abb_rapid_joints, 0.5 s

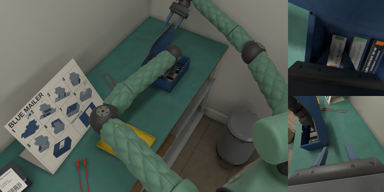R joints 82 37 -58 44 116 -105 -91, 989 -410 169, -13 75 -65, 97 25 8, 54. L joints 89 7 -91 86 77 -91 98, 796 -195 18, 20 7 -98, 34 -94 0, 39. Torso joints 459. Base. Camera 36 543 1127, 50 -40 -77, -62 -79 1
T_ROB_R: MoveAbsJ [82.4,37.4,-57.9,44.3,116.4,-104.9,-91.0], vmax, fine, tool0;
T_ROB_R: g_MoveTo 54.4;
T_ROB_L: MoveAbsJ [89.0,7.4,-90.8,86.1,76.6,-90.8,98.3], vmax, fine, tool0;
T_ROB_L: g_MoveTo 38.9;
Set_torso [458.8];
Set_base [0.0,0.0,0.0];

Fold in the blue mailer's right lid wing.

T_ROB_R: MoveAbsJ [76.9,37.6,-52.3,48.0,124.2,-108.1,-90.0], vmax, fine, tool0;
T_ROB_L: MoveAbsJ [88.8,7.3,-91.0,85.9,76.4,-90.6,98.3], vmax, fine, tool0;
T_ROB_L: g_MoveTo 29.1;
Set_base [-0.1,-0.1,-0.1];
